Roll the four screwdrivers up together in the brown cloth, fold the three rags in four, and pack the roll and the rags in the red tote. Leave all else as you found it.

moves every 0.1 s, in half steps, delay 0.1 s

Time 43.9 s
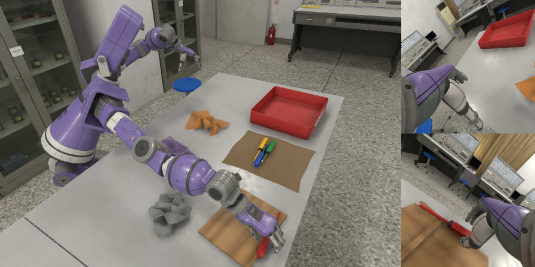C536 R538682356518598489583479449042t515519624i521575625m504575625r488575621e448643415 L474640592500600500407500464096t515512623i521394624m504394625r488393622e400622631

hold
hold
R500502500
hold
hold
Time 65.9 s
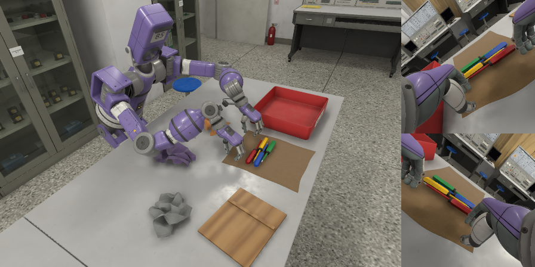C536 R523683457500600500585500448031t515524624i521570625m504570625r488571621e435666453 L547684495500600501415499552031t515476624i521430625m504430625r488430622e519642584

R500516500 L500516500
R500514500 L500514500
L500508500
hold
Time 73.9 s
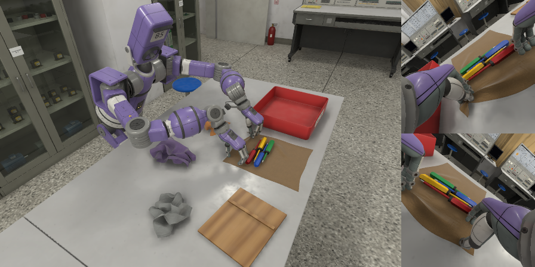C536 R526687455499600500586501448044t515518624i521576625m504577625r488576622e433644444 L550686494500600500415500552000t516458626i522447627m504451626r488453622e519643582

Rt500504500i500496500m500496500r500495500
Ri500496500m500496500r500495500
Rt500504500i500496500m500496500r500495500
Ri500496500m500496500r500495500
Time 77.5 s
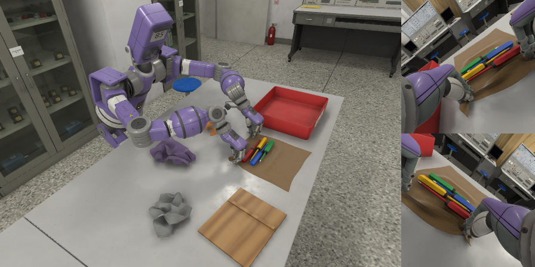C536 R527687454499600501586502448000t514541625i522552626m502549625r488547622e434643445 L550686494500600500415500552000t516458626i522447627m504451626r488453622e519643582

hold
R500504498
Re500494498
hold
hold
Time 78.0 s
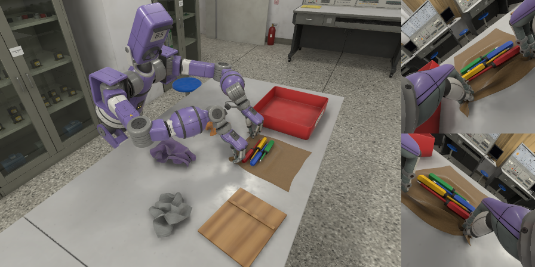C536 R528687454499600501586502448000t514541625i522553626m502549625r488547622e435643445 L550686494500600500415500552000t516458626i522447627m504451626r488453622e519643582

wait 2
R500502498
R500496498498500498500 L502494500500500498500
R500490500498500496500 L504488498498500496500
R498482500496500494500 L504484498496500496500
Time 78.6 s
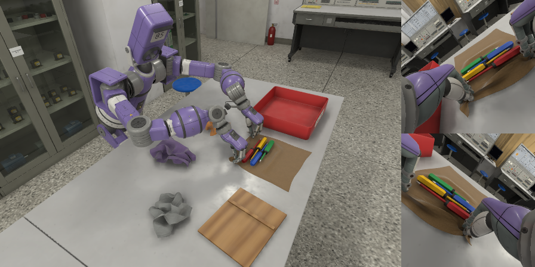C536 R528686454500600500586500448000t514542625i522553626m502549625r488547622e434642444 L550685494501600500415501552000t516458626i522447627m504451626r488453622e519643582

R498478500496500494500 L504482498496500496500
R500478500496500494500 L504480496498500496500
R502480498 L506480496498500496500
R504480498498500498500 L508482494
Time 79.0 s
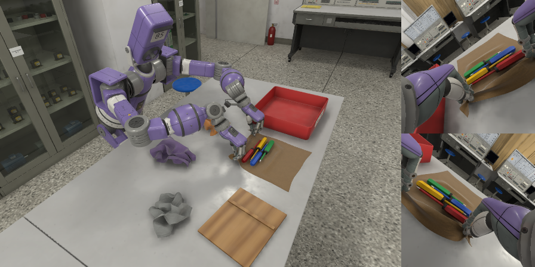C536 R528682454504600498585496448000t514542625i522553626m502549625r488547622e433642444 L551682493504600498415504552000t516458626i522447627m504451626r488453622e519642582

R506480498 L510482495
R508482496 L510482493
R508482494 L510482493
R508484494 L510484495
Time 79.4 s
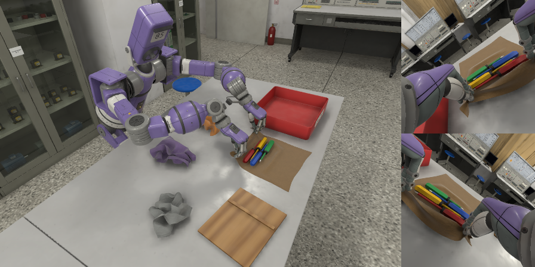C536 R529678453504600497585495448000t514542625i522553626m502549625r488547622e434640444 L553678492504600497415505552000t516458626i522447627m504451626r488453622e519641581

R506486496 L508486494
R504492498 L504492496
hold
hold
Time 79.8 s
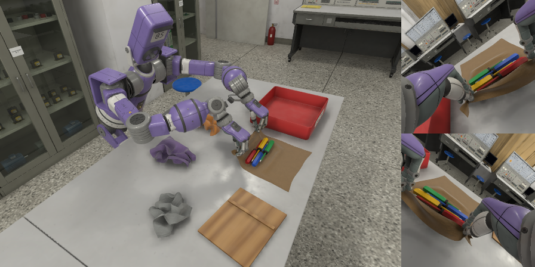C536 R530676453504600497585495448000t514542625i522553626m502549625r488547622e435639445 L555676491504600497415505552000t516458626i522447627m504451626r488453622e519639579

hold
hold
R500498500 L502498500
R504494496 L504494498
R510490493 L508490494
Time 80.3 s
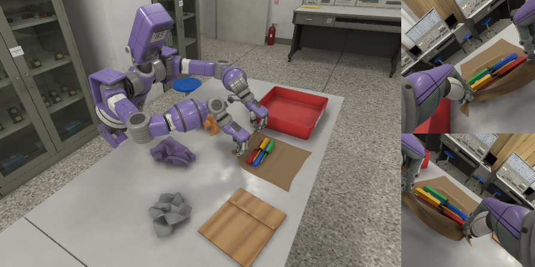C536 R530675453504600497585495448000t514542625i522553626m502549625r488547622e435638445 L555675491504600497415505552000t516458626i522447627m504451626r488453622e519639579

R514488493 L512488493
R514486491 L514486493e498486492
R514484491 L514484493
R514484491 L512484491
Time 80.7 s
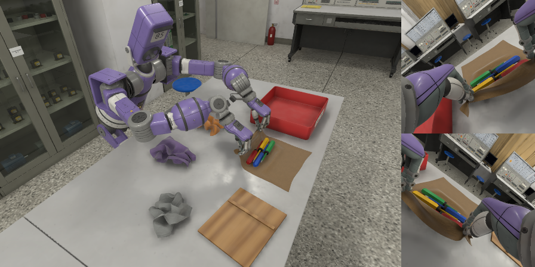C536 R533673451504600497585495448000t514542625i522553626m502549625r488547622e437637446 L557673490504600497415505552000t516458626i522447627m504451626r488453622e519638577

R514488491 L514488491
R517490489 L516490491
R519490489 L519490489
R518492491 L517492489
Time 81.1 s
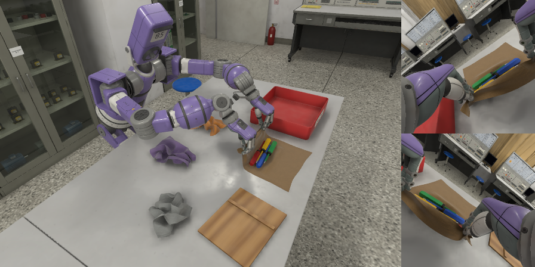C536 R536670449504600497585495448000t514542625i522553626m502549625r488547622e440636448 L560670488504600498415505552000t516458626i522447627m504451626r488453622e518636574

R519494489 L519494489
R519496489 L519496489
R519496487 L519498489
R519498489 L519498489
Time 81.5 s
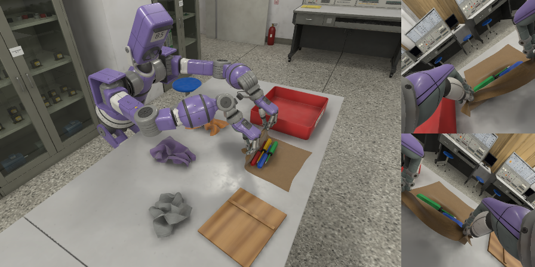C536 R540669446504600497585495448000t514542625i522553626m502549625r488547622e444634451 L564669485504600497415505552000t516458626i522447627m504451626r488453622e517635570

R519502489 L519500489
R519504489 L521502489
R519504489 L519506489
R519506489 L519506489
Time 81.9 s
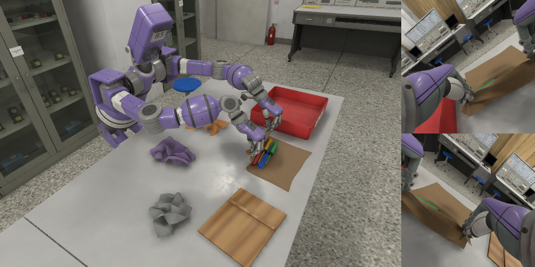C536 R544669444504600497585495448000t514542625i522553626m502549625r488547622e447634455 L568669483504600497415505552000t516458626i522447627m504451626r488453622e516634565

R517506489 L517508489
R514506491 L514506491
R508504494 L508504492
hold
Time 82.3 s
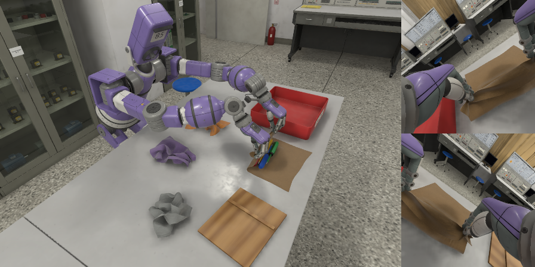C536 R547671442504600497585495448000t514542625i522553626m502549625r488547622e450634458 L571670481504600497415505552000t516458626i522447627m504451626r488453622e514634561

hold
hold
hold
hold
R506502496498500498500 L506504498498500498500
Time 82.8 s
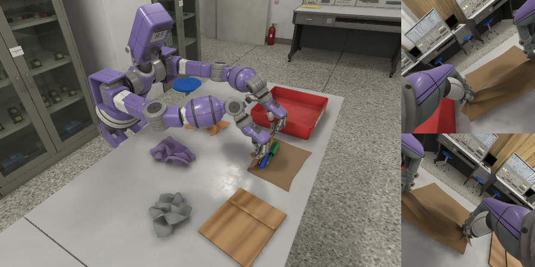C536 R547671442504600497585495448000t514542625i522553626m502549625r488547622e450634457 L572671480504600497415505552000t516458626i522447627m504451626r488453622e514634561

R512506493498500496500 L512506495498500496500
R516510491496500494500 L514510491496500494500
R516510491496500494500 L515510489496500494500
R514510491496500494500 L516510491496500494500
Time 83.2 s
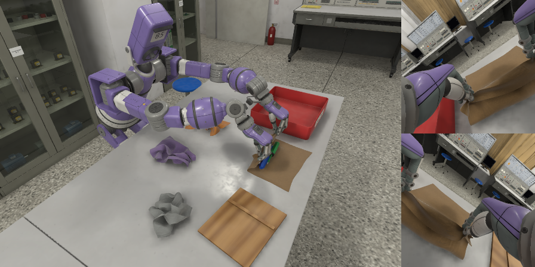C536 R550672440507600495585491448000t514542625i522553626m502549625r488547622e451635459 L574672479507600495415509552000t516458626i522447627m504451626r488453622e514635560

R514510491496500494500 L516508491496500494500
R514510491496500494500 L516510491496500494500
R516510491496500494500 L514512491496500494500
R514512491496500492500 L514514491496500494500
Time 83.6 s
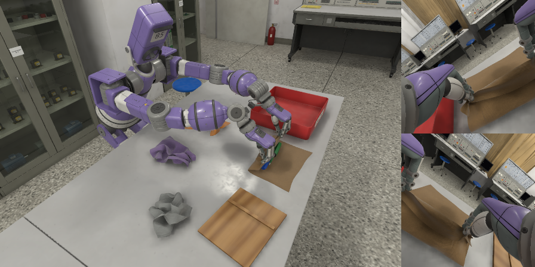C536 R553674439511599493585487449000t514542625i522553626m502549625r488547622e452636460 L577674477511599493416513552000t516458626i522447627m504451626r488453622e513636558

R514514491496500492500 L514514491494500492500
R512514491496500494500 L512512491494500492500
R514512493494500494500 L512512493496500494500
R512512493494500494500 L512512493496498494500
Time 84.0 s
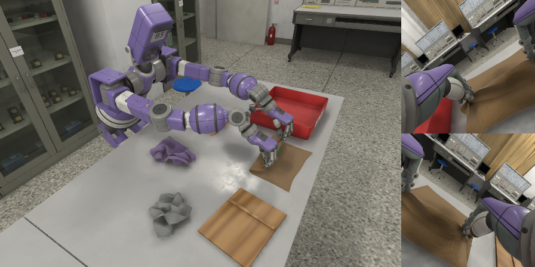C536 R557677436517598490584480449000t514542625i522553626m502549625r488547622e453639462 L581677475517598490416520551000t516458626i522447627m504451626r488453622e512639556

R510512493496500494500 L512512493
R506508494 L506508496498500496500
hold
L500500500
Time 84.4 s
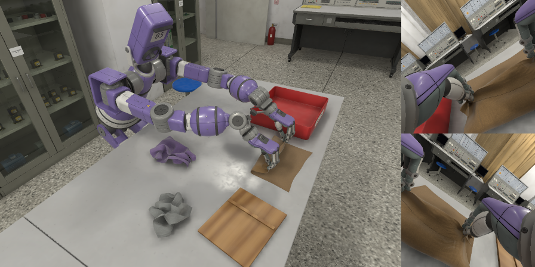C536 R558679435519597488583477450000t514542625i522553626m502549625r488547622e454640463 L582679474520597488417523551000t516458626i522447627m504451626r488453622e511640555

hold
hold
hold
Rt505536482i496476489m503491495r500501500 Lt504461481i497524489m501511494r500499500
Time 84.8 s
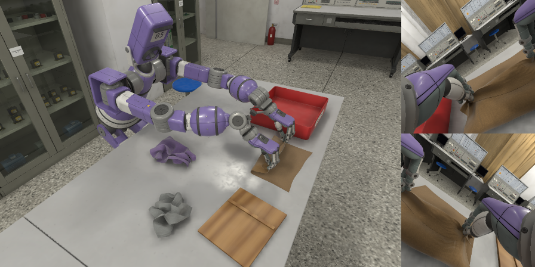C536 R558678435519597488583477450000t514542625i522553626m502549625r488547622e454640463 L582678474520597488417523551000t516458626i522447627m504451626r488453622e511640555

Rt502516494i498494498m502505500r498513503 Lt501482494i498506498m500495500r498485503
Rt500477503i500527503m500531504r497539504 Lt499523502i500474502m498466502r498466504
Rt500453500i501545500m499545502r498546501 Lt498545500i500456499m498450499r499452500
Rt501450499i499541499m501545498r500537497 Lt499549500i499458498r501466498
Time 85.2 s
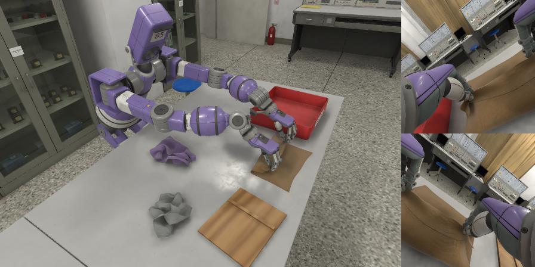C536 R558678435519597488583477450038t514523628i522576629m502576629r485581626e454640463 L582678474520597488417523551037t515475628i522424629m504421629r485420626e511640555

Rm502525496r503519496 Lt500534496i499474496r502482497
Ri499509497r502509497 Lt500515497i500491498m500493498r502491497
Rt501495499 Lt500508498
Ri500503499 Lt500504499
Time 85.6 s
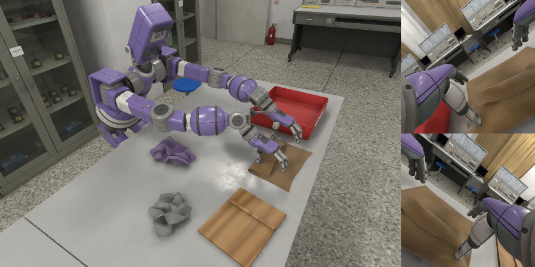C536 R558678435519597488583477450092t515492624i521598627m504601625r487601622e454640463 L582678474520597488417523551093t515507624i521399625m504400625r488400622e511640555

Li500501500r500499500
hold
hold
R502500500 Lt499500500
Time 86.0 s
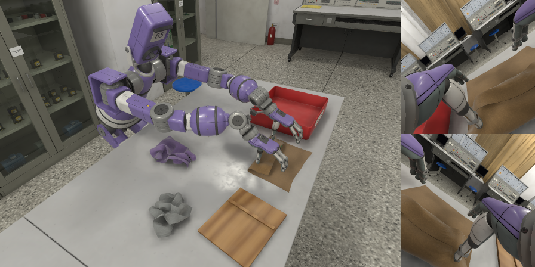C536 R558678435519597488583478450094t515491624i521598626m504601625r487602621e454640463 L582678474520597488417523551096t515510624i521399625m504399625r488398622e511640555

R502494500t501501500 L502496500t499499500
R502488500 L502490500
R500486500t500501500 L500484500t499498500
R498484502e498488494 L498484500t500499500
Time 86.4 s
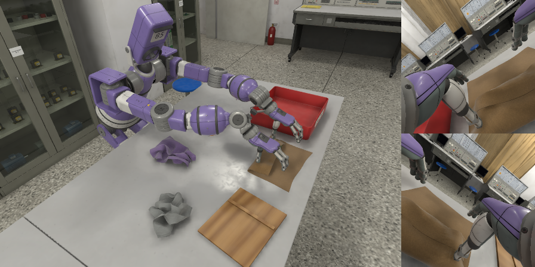C536 R558677435519597488583478450093t516492624i521598626m504601625r487602621e454639463 L583677474520597488417523551095t515509624i521399625m504399625r488398622e511639555

R496482502e497484490 L498482502500500502500
R494480502 L496482504
R490480503 L492478506e509484514
R488478507502502502500 L488478507
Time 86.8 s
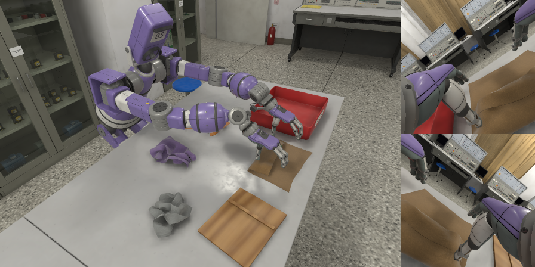C536 R558673436519597488583477450093t515492624i521598626m504601625r487602621e453636462 L582673474519598488417522551094t515508624i521399625m504399625r488398622e512638556

R488478509 L486476507502500500500
R488478507 L488480507502500502500
R488480505 L488480505
R490482505500498502500 L490482507
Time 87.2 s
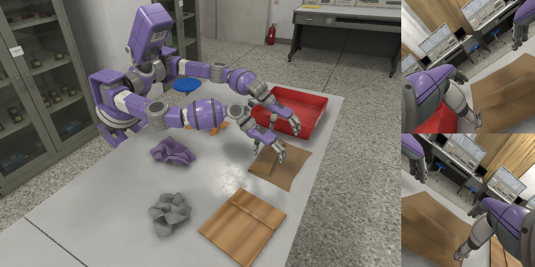C536 R555668438518598489583478449093t515492624i521599626m504601625r487602621e450634458 L579668476518598489417521551094t515508624i521399625m504399625r488398622e514635560

hold
hold
hold
hold
Lt501499501i500499500
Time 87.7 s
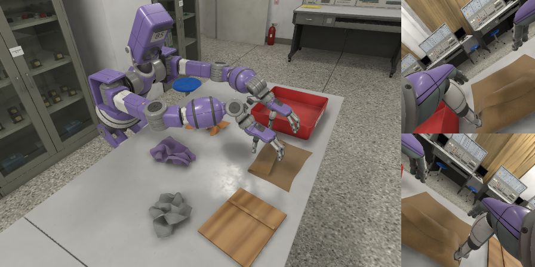C536 R554667438518598489584479449093t515492624i521599626m504601625r487602621e450634458 L578667477518598489417521551094t515508624i521399625m504399625r488398622e514634561

Lt518490502i501491497m500496500r500499500
Lt548461495i502478490m500483498r499490498
Lt558433477i504469482m500469493r497479493
Lt536416458i505468475m500461484r496470486
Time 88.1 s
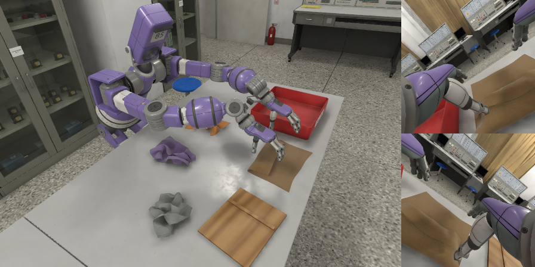C536 R554667438518598489584479449093t515492624i521599626m504601625r487602621e450634458 L578667477518598489417521551079t562474620i523378616m504381623r487388619e514634561

Lt495423455m500467480r496468479
hold
Lt481480489m501494494r499491491
Lt493498502i500504505m501511509r499500500
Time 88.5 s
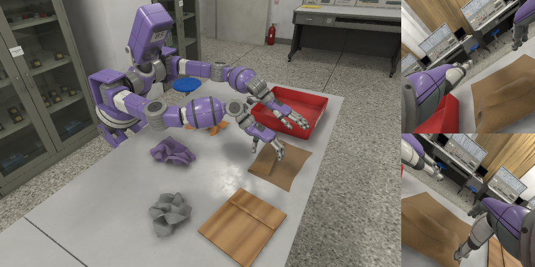C536 R554667438518598489584479449093t515492624i521599626m504601625r487602621e450634458 L578667477518598489417521551031t562399576i527358597m504349604r483357600e514634561

Lt495508511i502511511m500556523r501532519
Lt489515516i502524519m500599498r505584513
Lt480519515i502527518m501592454r507601470
Lt479515508m503552439r506569443
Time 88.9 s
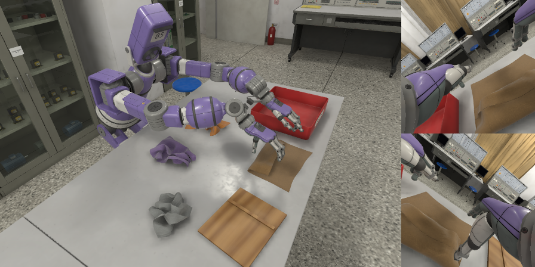C536 R554667438518598489584479449093t515492624i521599626m504601625r487602621e450634458 L578667477518598489417521551000t546412592i529380616m504448605r488441611e514634561

Lt486509503
Lt495502498i499504502m500501487
Lt499503501m500499496r500500493
Rt500501500i500503499 Lr500499495
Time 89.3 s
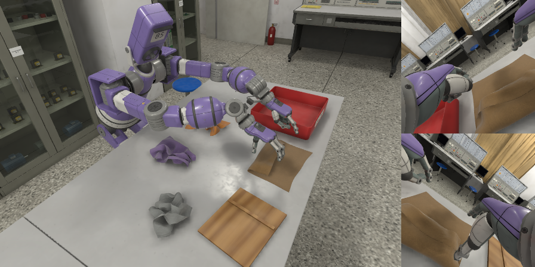C536 R554667438518598489584479449093t515492624i521599626m504601625r487602621e450634458 L578667477518598489417521551000t533419593i529390621m506460565r490464563e514634561

Rt518509502i501508497m500504500r500501500 Lt500502501r500498496
Rt547538495i503525489m500517498r500509498 Lt500501500
Rt558567478i504537479m500531493r498520494
Rt536585458i505536474m500539484r497533484
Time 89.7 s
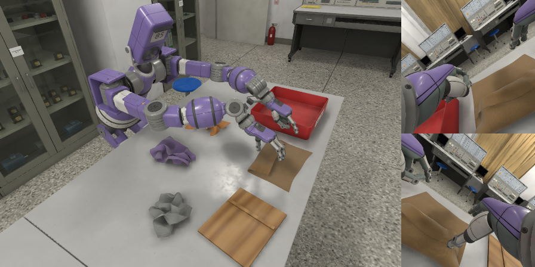C536 R554667438518598489584479449085t550513624i523613621m504613624r487607620e450634458 L578667477518598489417521551000t533422594i528390621m506459564r490462558e514634561

Rt495577455i503522481m500533480r496531481
Rr498516489
Rt482520488i501504495m500506494r499504496
Rt492503500i501498502m500489509r500496503
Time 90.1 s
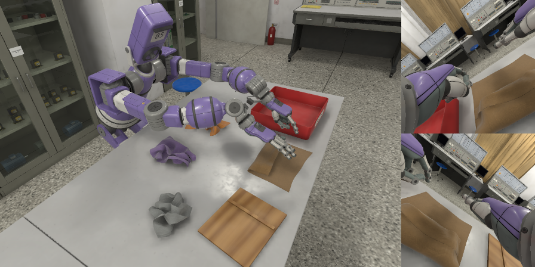C536 R554667438518598489584479449031t562600577i526641600m504651604r483640603e450634458 L578667477518598489417521551000t533422594i528390621m506459564r490462558e514634561

Rt495493510i502487512m500444523r501467517
Rt489485516i503482514m501401498r505417506
Rt481480515i502480513m501408454r507405463
Rt480485508i501485508m500448439r505438439
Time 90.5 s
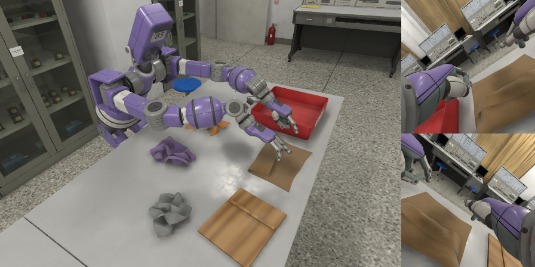C536 R554667438518598489584479449000t550591589i529624615m505568619r487577619e450634458 L578667477518598489417521551000t533422594i528390621m506459564r490462558e514634561

Rt486494501r502481455
Rt494497500i500498500
Rt499497501i500501499m500501496r500501494
R498500500t500498501i500501499 L498500502
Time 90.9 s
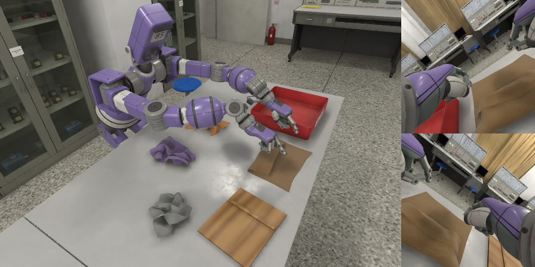C536 R554667438518598489584479449000t533580594i528608623m505540565r490537562e450634458 L578667477518598489417521551000t533422594i528390621m506459564r490462558e514634561

R490504501502500502500t500498501 L496506508502500502500
R480512501504502504500i501503498 L493512518504500504500
R466518500506502506500 L489518529504500508500
R456524500506500508500 L486522539504500508500
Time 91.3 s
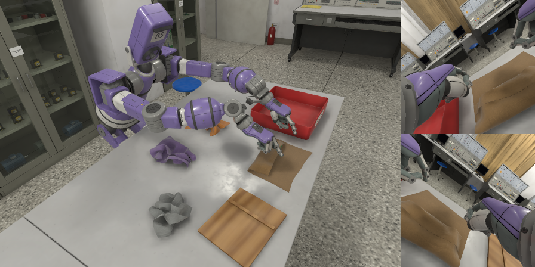C536 R550669438515598491584482448000t533578595i528606624m505541564r490538559e447635454 L576669480515598491416518551000t533422594i528390621m506459564r490462558e516635565

R452526502505500510500 L484526543506500508500
R450528503505500510500 L482528545505500510500
R450528503505500510500 L482528543505500510500
R452528502505500510500 L484526541505500510500
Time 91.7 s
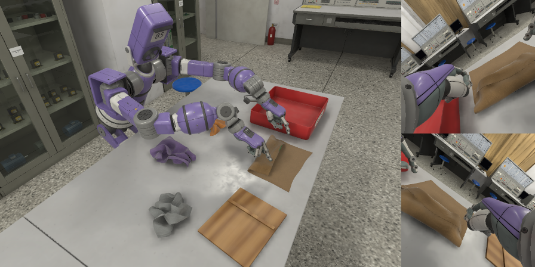C536 R539675439509599494585490448000t533578595i529606624m505541564r490538559e439638448 L573675489509599495415511552000t533422594i528390621m506459564r490462558e518638574

R462528500506500508500 L486526533506500508500
R474528501 L491528524504500506500
R484532503 L495530514e501508516
R492530502502500502500 L498530506e502506506
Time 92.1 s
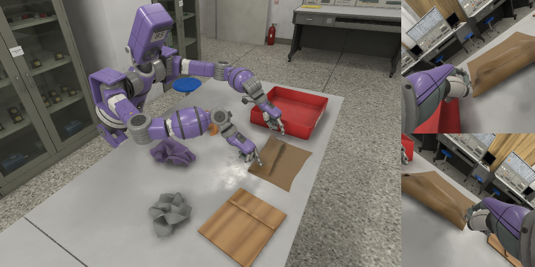C536 R533680439505600497585494448000t533578595i529606624m505541564r490538559e435640445 L570680495505600497415506552000t533422594i528390621m506459564r490462558e519640578

R498530502e498506500 L498530502
R500526502 L498528500
R500520502 L500522500
R500514502 L500514500
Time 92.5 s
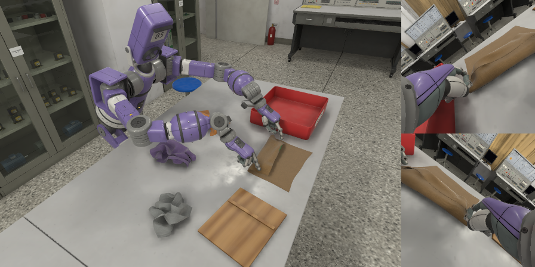C536 R533686440504600497585495448000t533578595i529606624m505541564r490538559e434642445 L570686495505600497415506552000t533422594i528390621m506459564r490462558e519643580

R500512500 L498512500
R500510500 L498510500
L500506500
Ri500504497
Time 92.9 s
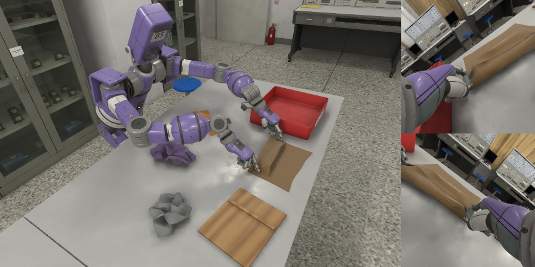C536 R533688440505600497585495448000t533578595i529606624m505541564r490538559e434643445 L570688495505600497415506552000t533422594i528390621m506459564r490462558e519644580

Ri500505497
Ri500506496
Ri500506495
R500504500i501506495 L500502500
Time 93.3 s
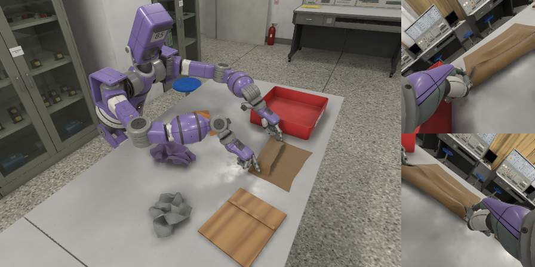C536 R533688440505600497585495448000t533578595i528608623m505541564r490538559e434643445 L570688495505600497415506552000t533422594i528390621m506459564r490462558e519644580

R502504498i501506494 L502504498
R506502496i500500499 L504504498
R510500493i500497502 L508502496
R512498493 L510502495i501500500
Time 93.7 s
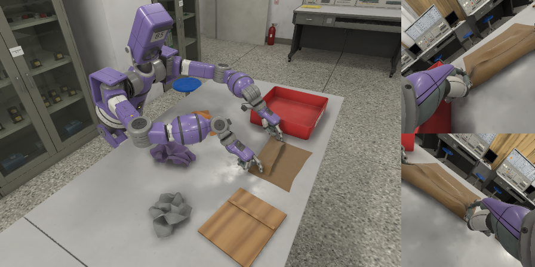C536 R534689439504600497585495448000t533578595i529612619m505541564r490538559e435644445 L571688495505600497415506552000t533422594i528390621m506459564r490462558e518644579

R512498491i500497502 L510500495
R512500491i500499501 L510500495
R514500491 L510502495
R514500491 L510502495
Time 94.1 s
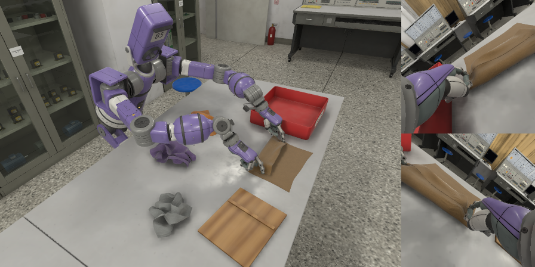C536 R536688437504600498585495448000t533578595i529610621m505541564r490538559e438643447 L573688493505600497415506552000t533422594i529390621m506459564r490462558e518644576

R512500491 L510500495i499500500
R512500491 L512500495
R512500491 L510502495
R512500491 L510502495
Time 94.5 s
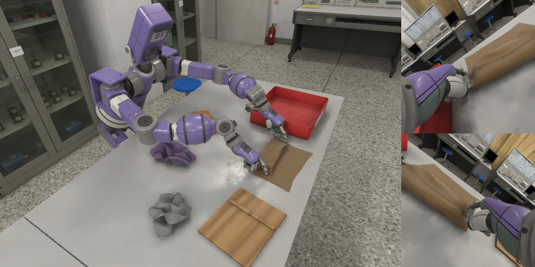C536 R539688435504600498585495448000t533578595i529610621m505541564r490538559e440643449 L575688492505600497415506552000t533422594i529390621m506459564r490462558e518644574

R510500493 L508500496
R506500496 L506500498
R502500498 Li500499500
hold
